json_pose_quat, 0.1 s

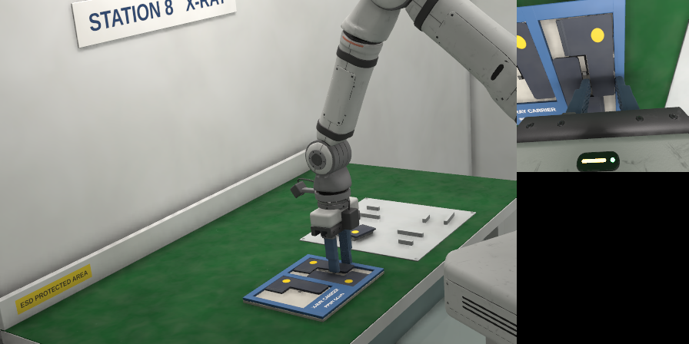R 494 191 21, -4 -2 -100, 46 -89 0, 37. Base. Camera -812 944 679, 87 -40 -29, -44 -89 -10
{"arm": {"position": [0.494, 0.191, 0.021], "rotation": [0.004, 0.972, 0.235, -0.019], "gripper": 0.037}, "base": [0.000, 0.000, 0.000]}

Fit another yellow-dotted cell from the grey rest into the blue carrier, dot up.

{"arm": {"position": [0.494, 0.190, 0.022], "rotation": [0.004, 0.972, 0.235, -0.020], "gripper": 0.049}}
